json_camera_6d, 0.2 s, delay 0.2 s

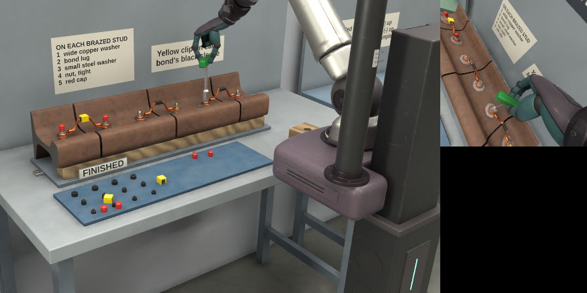R -42 -269 1797, -4 91 41, -93 -18 31, 14, tips 14 33 124, 23 62 125, 6 63 125, -10 43 56, -22 42 51. Base. Camera 1539, 4 -91 -41
{"arm": {"position": [-0.042, -0.269, 1.797], "rotation": [-0.354, 0.370, -0.859, -0.934, -0.176, 0.310], "gripper": 0.014, "thumb": [0.014, 0.033, 0.124], "index": [0.023, 0.062, 0.125], "middle": [0.006, 0.063, 0.125], "ring": [-0.010, 0.043, 0.056], "little": [-0.022, 0.042, 0.051]}, "base": [0.000, 0.000, 0.000]}

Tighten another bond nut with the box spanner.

{"arm": {"position": [-0.042, -0.265, 1.799], "rotation": [-0.880, 0.166, -0.446, -0.474, -0.378, 0.795], "gripper": 0.000, "thumb": [0.018, 0.061, 0.112], "index": [0.021, 0.047, 0.120], "middle": [0.005, 0.049, 0.119], "ring": [-0.010, 0.043, 0.056], "little": [-0.021, 0.041, 0.052]}, "base": [0.000, 0.000, 0.000]}
